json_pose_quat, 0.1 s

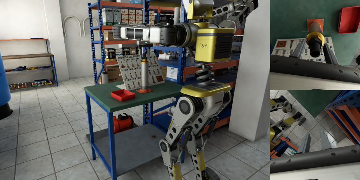R 275 -290 339, 6 10 -99, 85 -53 0, 28. L 441 96 271, 1 0 -100, 22 98 0, 50. Base. Camera -664 843 426, 82 -49 -30, -52 -86 -2
{"right": {"position": [0.275, -0.290, 0.339], "rotation": [0.027, -0.874, -0.483, -0.050], "gripper": 0.028}, "left": {"position": [0.441, 0.096, 0.271], "rotation": [0.003, 0.111, 0.994, -0.001], "gripper": 0.050}, "base": [0.000, 0.000, 0.000]}

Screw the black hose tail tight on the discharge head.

{"left": {"position": [0.441, 0.096, 0.279], "rotation": [0.003, 0.085, 0.996, -0.001]}}
